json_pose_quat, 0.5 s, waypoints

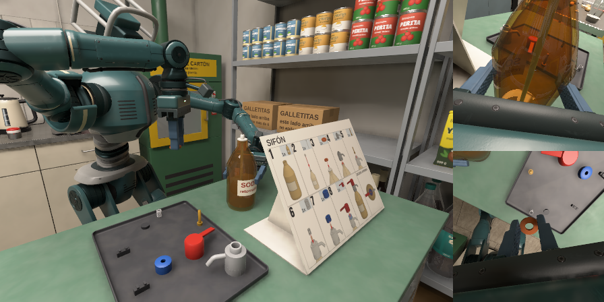R 416 -165 228, 0 0 -100, 34 -94 0, 27. L 533 -12 98, 4 -97 -25, -100 -4 -1, 92. Base. Camera 783 -618 382, -43 86 -29, 89 45 1
{"right": {"position": [0.416, -0.165, 0.228], "rotation": [0.001, 0.985, 0.170, -0.002], "gripper": 0.027}, "left": {"position": [0.533, -0.012, 0.098], "rotation": [0.421, 0.568, -0.550, 0.445], "gripper": 0.092}, "base": [0.000, 0.000, 0.000]}

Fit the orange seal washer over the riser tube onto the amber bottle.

{"right": {"position": [0.516, -0.031, 0.320], "rotation": [0.000, 0.985, 0.171, -0.003], "gripper": 0.000}, "left": {"gripper": 0.082}}
